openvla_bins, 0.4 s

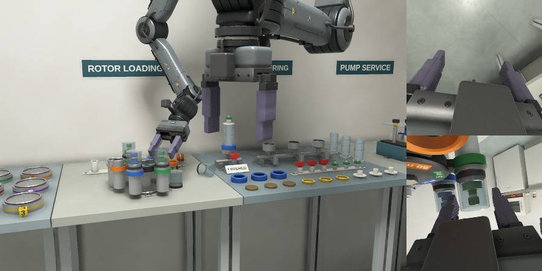R -128 51 1149, -32 69 -65, 92 8 -37, 58. L 52 -11 583, 0 98 18, -72 -12 68, 94. Base. Camera 394, 0 -98 -18

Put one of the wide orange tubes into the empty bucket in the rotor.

127 112 126 128 128 128 156 128 128 128 128 128 128 255 128 128 128
